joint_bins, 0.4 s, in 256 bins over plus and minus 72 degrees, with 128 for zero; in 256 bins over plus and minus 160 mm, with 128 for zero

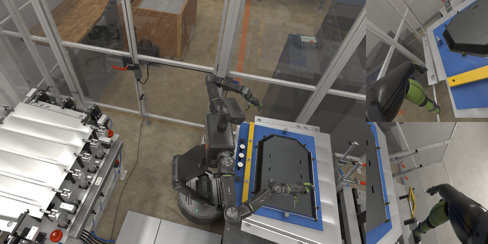R joints 83 95 -73 126 41 -37 20, 496 -405 427, 68 -35 -64, 72 50 49, 96, tips 15 -12 123, 24 105 124, 6 106 125, -10 40 66, -21 39 60. L joints 71 101 -58 137 79 -68 41, 349 359 328, 0 0 -100, -100 0 0, 96, tips 15 12 123, 24 -104 125, 6 -106 125, -10 -40 66, -21 -39 60. Torso joints 422. Base. Camera -284 -1000 1865, 3 62 -78, 100 -1 3

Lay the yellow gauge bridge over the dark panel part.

118 133 141 138 162 98 148 255 128 128 128 128 128 128 128 128 128 128 128 128 128 128 128 132 127 125 128 128 127 128 255 128 128 128 128 128 128 128 128 128 128 128 128 128 128 128 127 128 128 128
